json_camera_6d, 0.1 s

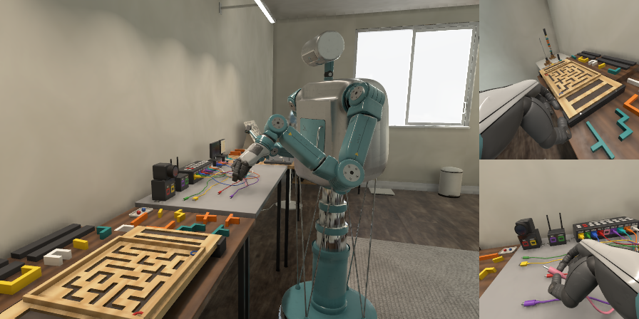R -15 68 1537, -44 75 -50, -81 -9 57, 1, tips 19 35 106, 19 55 108, 6 46 62. L -7 70 1013, -39 87 31, 37 -17 91, 10, tips 17 -29 106, 17 -65 108, 7 -44 74. Base. Camera 436, 0 -98 -18
{"right": {"position": [-0.015, 0.068, 1.537], "rotation": [-0.380, -0.660, -0.648, -0.815, -0.093, 0.572], "gripper": 0.001, "thumb": [0.019, 0.035, 0.106], "index": [0.019, 0.055, 0.108], "middle": [0.006, 0.046, 0.062]}, "left": {"position": [-0.007, 0.070, 1.013], "rotation": [-0.844, -0.472, 0.255, 0.369, -0.165, 0.915], "gripper": 0.010, "thumb": [0.017, -0.029, 0.106], "index": [0.017, -0.065, 0.108], "middle": [0.007, -0.044, 0.074]}, "base": [0.000, 0.000, 0.000]}

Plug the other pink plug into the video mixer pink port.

{"right": {"position": [-0.027, 0.054, 1.559], "rotation": [-0.446, -0.690, -0.570, -0.708, -0.117, 0.696], "gripper": 0.000, "thumb": [0.020, 0.044, 0.102], "index": [0.021, 0.046, 0.102], "middle": [0.006, 0.045, 0.061]}, "left": {"position": [-0.008, 0.069, 1.014], "rotation": [-0.844, -0.472, 0.255, 0.369, -0.165, 0.915], "gripper": 0.010, "thumb": [0.017, -0.030, 0.106], "index": [0.017, -0.064, 0.108], "middle": [0.007, -0.044, 0.074]}, "base": [0.000, 0.000, 0.000]}
